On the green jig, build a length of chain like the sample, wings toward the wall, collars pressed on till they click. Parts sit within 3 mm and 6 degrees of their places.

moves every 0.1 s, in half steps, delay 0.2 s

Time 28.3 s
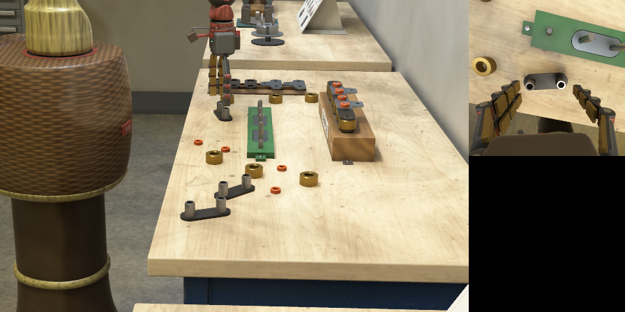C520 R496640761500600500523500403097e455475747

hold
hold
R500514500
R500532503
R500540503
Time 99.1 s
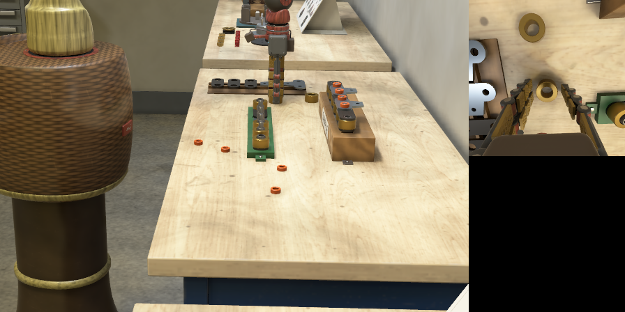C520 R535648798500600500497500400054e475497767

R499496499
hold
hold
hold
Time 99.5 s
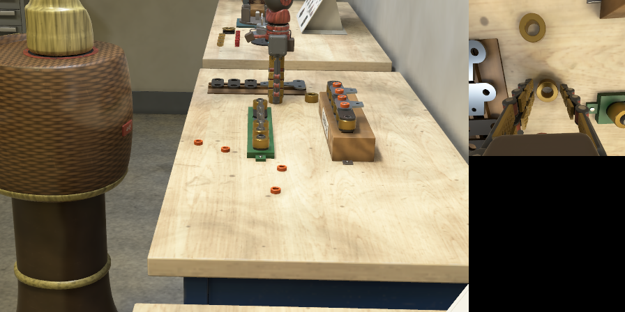C520 R535648798500600500497500400047e475497767

hold
hold
R497492500
R499470499
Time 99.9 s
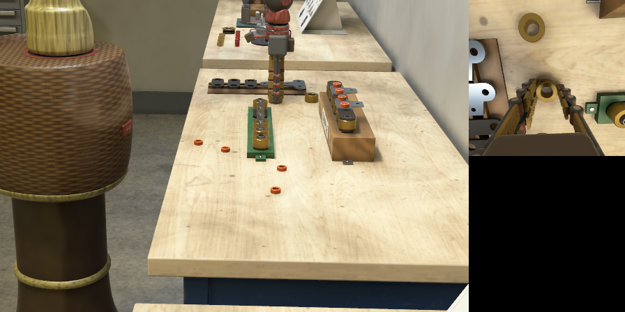C520 R535648798500600500497500400038e475497767

R497442494
R493414479
R486404460
R481414435
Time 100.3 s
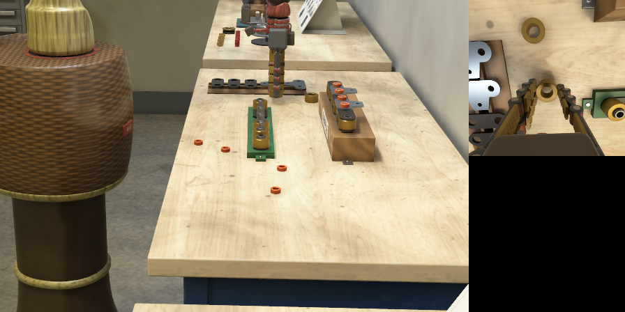C520 R535642797500600500497500400038e473494766

R476436414
R472462398
R471478394
R470490389
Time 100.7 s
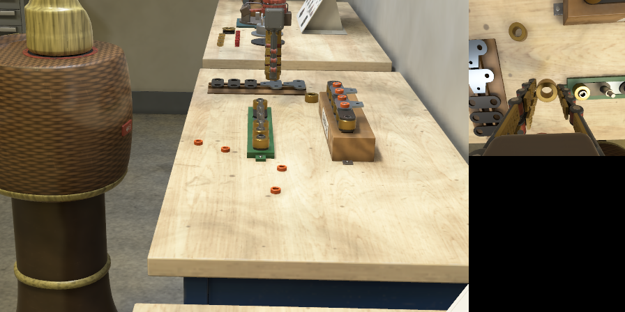C520 R531627784501600501497501400038e465481757

R471494391
R470500392
R471506399
R476520425
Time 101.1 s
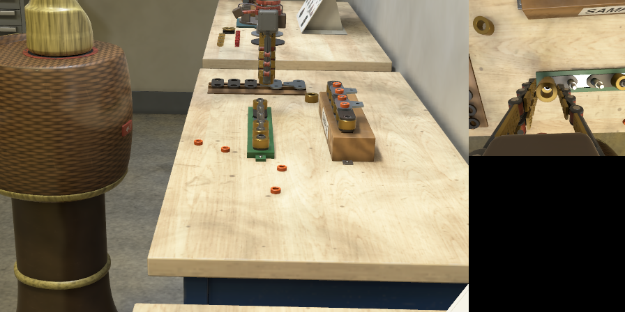C520 R525625762500600501497501400038e461475745

R486528455
R494522483
R499506496
hold
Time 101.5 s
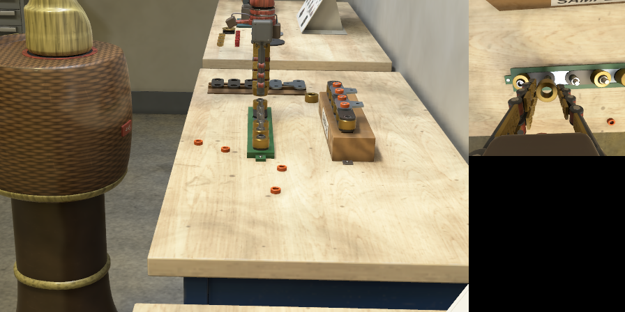C520 R522630749500600500497500400038e461474738

hold
hold
hold
R499498499
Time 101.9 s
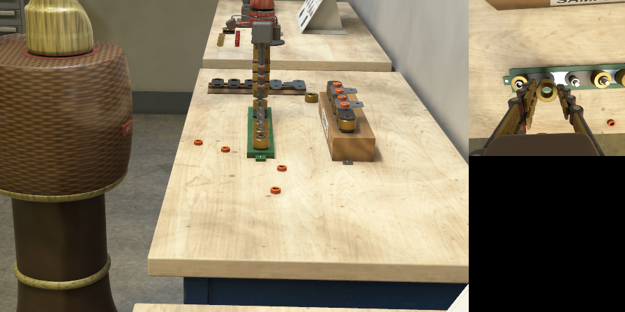C520 R522630749500600500497500400038e462475738

R499500499
R500504497
R500506497
R499508499
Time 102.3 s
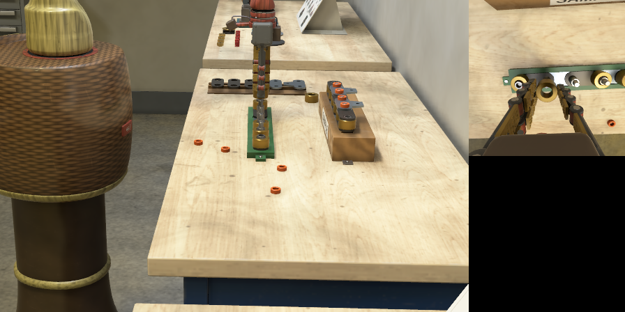C520 R522631749500600500497500400038e462475738

R497508500
R496508499
R497508497
R497508497
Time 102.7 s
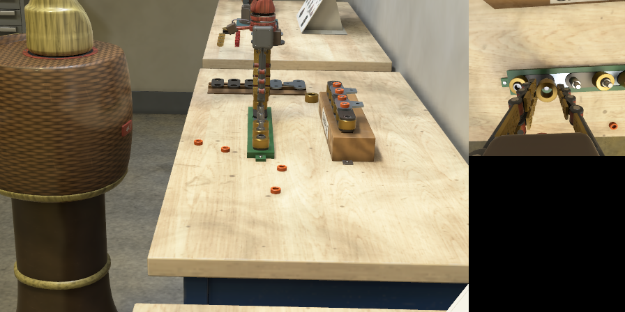C520 R522633749500600500497500400038e464477738

R499508499
R499508499
R497508500
R496508499
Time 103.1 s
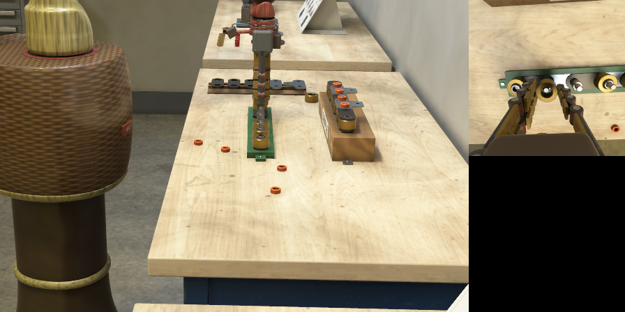C520 R522636749500600500497500400038e465478738

R496508499
R499508499
R499508499
R499508499
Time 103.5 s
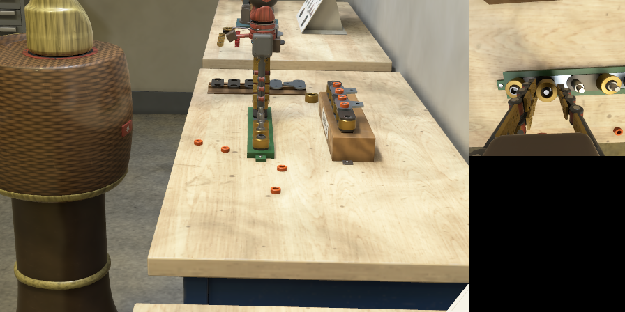C520 R522638749500600500497500400038e466480739

R497508497
R499506499
R499506499
R497508497
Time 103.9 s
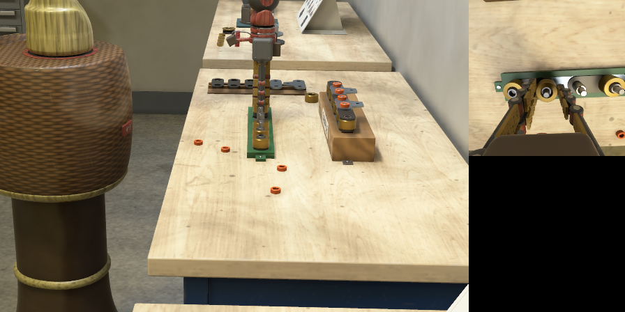C520 R522641749500600500497500400038e468482739

R496506499
hold
hold
hold
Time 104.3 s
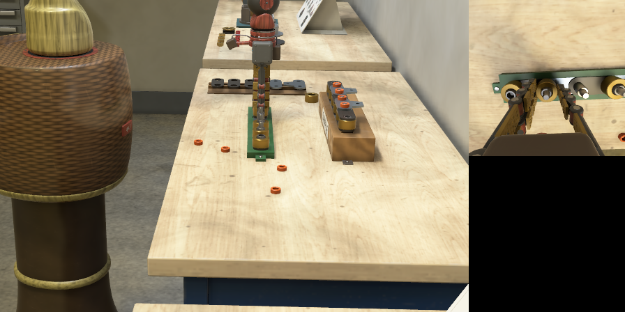C520 R522643749500600500497500400038e469483739

hold
hold
hold
hold
R497496497500500500510
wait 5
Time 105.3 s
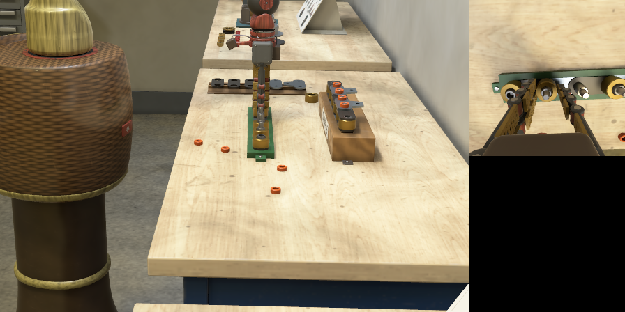C520 R522643749500600500497500400043e469483739

R497488500
R497462500
R503436506500500500506
R515422521
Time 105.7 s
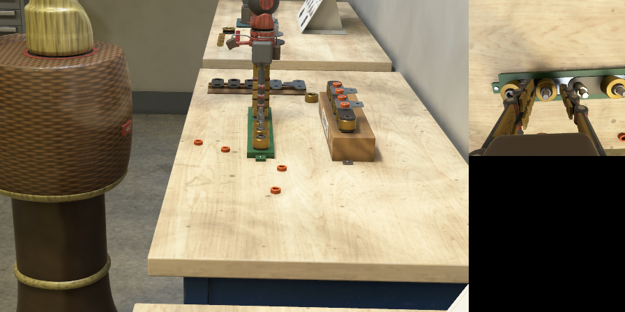C520 R522643749500600500497500400048e469483739

R531432545500500500500
R550456571
R563482587
R570496594
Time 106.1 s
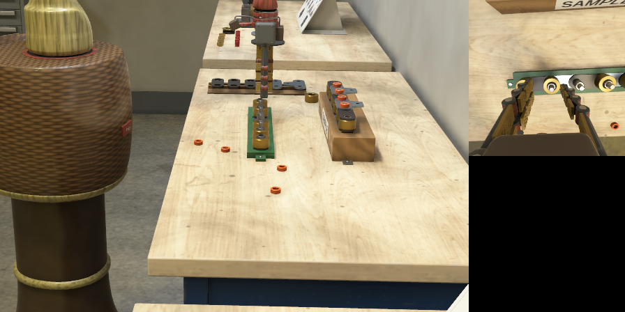C520 R525630753500600500497500400054e463476740

R570496594
R566496592
R564498591
R564504591
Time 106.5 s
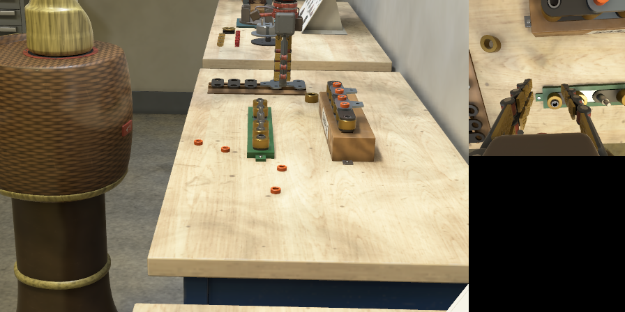C520 R539628771499600499497499400054e470482749

R565516588
R562532582
R550546571
R531550545
